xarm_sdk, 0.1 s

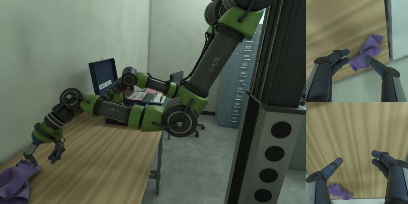R 560 -85 968, 7 3 -100, -99 11 -6, 69, tips 0 -43 145, 12 43 146, -12 44 147. L 665 285 947, 28 -2 -96, 52 85 14, 35, tips 0 27 146, 12 -26 147, -12 -25 146. Base. Camera 219 775 1356, 15 -94 -31, -98 -17 5
right.set_servo_cartesian([560.0, -84.9, 967.7, -176.3, 2.2, -96.0])
right.set_gripper_position(468)
right.move_thumb(0.0, -43.4, 145.2)
right.move_index(11.5, 42.7, 146.5)
right.move_middle(-11.5, 43.6, 146.9)
left.set_servo_cartesian([665.1, 285.5, 946.8, 171.9, 14.4, 146.6])
left.set_gripper_position(239)
left.move_thumb(0.0, 27.0, 145.7)
left.move_index(11.5, -25.7, 146.9)
left.move_middle(-11.5, -25.4, 146.4)
base.move(0.0, 0.0, 0.0)

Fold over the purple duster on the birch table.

right.set_servo_cartesian([560.0, -85.1, 967.7, -176.3, 2.2, -96.0])
right.move_thumb(0.0, -43.2, 145.2)
left.set_servo_cartesian([679.1, 273.2, 947.0, 172.6, 17.4, 149.8])
left.set_gripper_position(230)
left.move_thumb(0.0, 26.2, 145.7)
left.move_index(11.5, -24.9, 146.9)
left.move_middle(-11.5, -25.2, 146.4)
base.move(0.0, -0.2, 0.0)
